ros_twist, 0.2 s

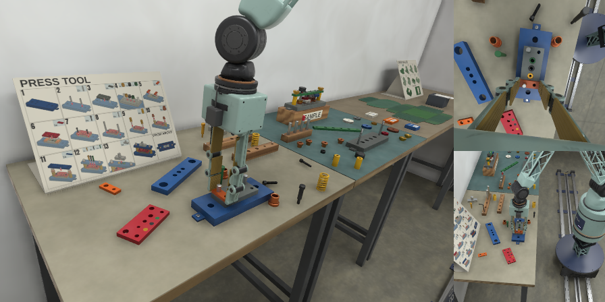R 696 49 913, 0 1 -100, -89 45 0, 55. Base. Camera 492 623 1292, 31 -85 -42, -92 -38 10

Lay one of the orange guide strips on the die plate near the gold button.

twist: {linear: {x: 0.000, y: 0.000, z: -0.032}, angular: {x: 0.00, y: 0.00, z: 0.00}}
gripper: {position: 0.045}
cmd_vel: {linear: {x: 0.000, y: 0.000}, angular: {z: 0.00}}
